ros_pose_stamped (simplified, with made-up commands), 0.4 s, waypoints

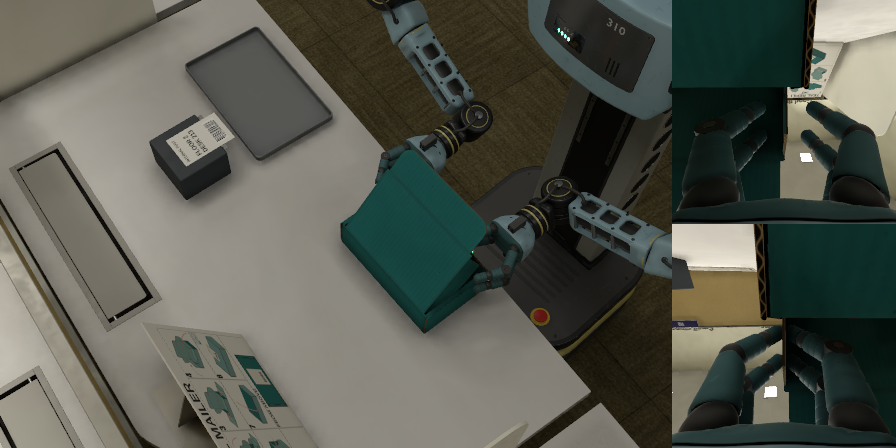R 444 -137 871, 100 -3 -4, 3 100 -2, 0, tips 18 -6 130, 19 7 130, -19 7 131, -19 -6 130. L 447 89 872, 100 -5 -3, 5 100 1, 42, tips 18 31 131, 19 -27 131, -19 -28 131, -19 28 132. Base. Camera 1069 490 2316, -31 -38 -87, -76 65 -2
right_pose: {position: {x: 0.4444, y: -0.1373, z: 0.8715}, orientation: {x: 0.005, y: 0.720, z: -0.018, w: 0.693}}
right_gripper: {position: 0.0000}
right_thumb: {thumb_x: 0.0182, thumb_y: -0.0063, thumb_z: 0.1303}
right_index: {index_x: 0.0186, index_y: 0.0073, index_z: 0.1301}
right_middle: {middle_x: -0.0186, middle_y: 0.0074, middle_z: 0.1308}
right_ring: {ring_x: -0.0186, ring_y: -0.0062, ring_z: 0.1304}
left_pose: {position: {x: 0.4466, y: 0.0892, z: 0.8725}, orientation: {x: 0.024, y: 0.718, z: -0.014, w: 0.695}}
left_gripper: {position: 0.0416}
left_thumb: {thumb_x: 0.0184, thumb_y: 0.0308, thumb_z: 0.1313}
left_index: {index_x: 0.0186, index_y: -0.0270, index_z: 0.1314}
left_middle: {middle_x: -0.0186, middle_y: -0.0277, middle_z: 0.1315}
left_ring: {ring_x: -0.0186, ring_y: 0.0279, ring_z: 0.1315}
base: {forward: 0.0000, left: 0.0000, turn_left: 0.000}

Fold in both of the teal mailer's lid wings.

right_pose: {position: {x: 0.4443, y: -0.1375, z: 0.8705}, orientation: {x: 0.006, y: 0.721, z: -0.017, w: 0.693}}
right_thumb: {thumb_x: 0.0184, thumb_y: 0.0049, thumb_z: 0.1251}
right_index: {index_x: 0.0186, index_y: -0.0094, index_z: 0.1213}
right_middle: {middle_x: -0.0186, middle_y: -0.0107, middle_z: 0.1213}
right_ring: {ring_x: -0.0186, ring_y: 0.0101, ring_z: 0.1214}
left_pose: {position: {x: 0.3892, y: 0.0754, z: 0.8793}, orientation: {x: 0.046, y: 0.819, z: 0.008, w: 0.572}}
left_gripper: {position: 0.1030}
left_thumb: {thumb_x: 0.0184, thumb_y: 0.0600, thumb_z: 0.1312}
left_index: {index_x: 0.0186, index_y: -0.0598, index_z: 0.1313}
left_middle: {middle_x: -0.0186, middle_y: -0.0605, middle_z: 0.1315}
left_ring: {ring_x: -0.0186, ring_y: 0.0599, ring_z: 0.1315}
base: {forward: 0.0000, left: -0.0001, turn_left: 0.000}
